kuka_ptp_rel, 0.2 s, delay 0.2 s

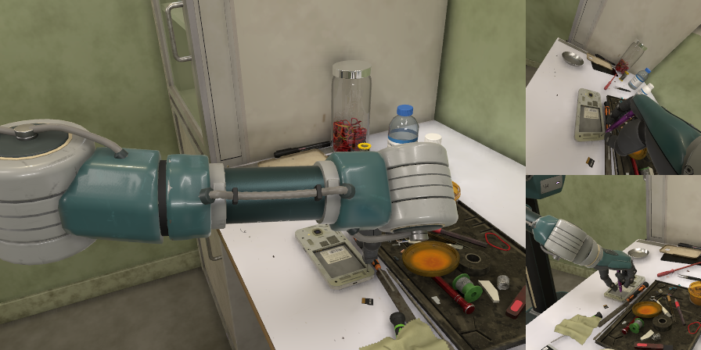R joints 80 44 -85 33 134 -75 -81, 664 -343 55, 3 17 -99, 47 87 16, 14, tips 15 33 124, 23 61 125, 6 63 125, -10 40 66, -22 39 59. Torso joints 575. Camera 398 -757 447, 26 83 -49, 94 -33 -8

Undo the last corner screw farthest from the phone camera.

GRIP(17.4)
SET_thumb({thumb_x 0.0, thumb_y -4.8, thumb_z 1.5})
SET_index({index_x 0.0, index_y 1.9, index_z 0.7})
SET_middle({middle_x 0.2, middle_y 0.6, middle_z 1.4})
SET_ring({ring_x -0.2, ring_y 0.1, ring_z 1.0})
SET_little({little_x 0.4, little_y -0.5, little_z 1.1})
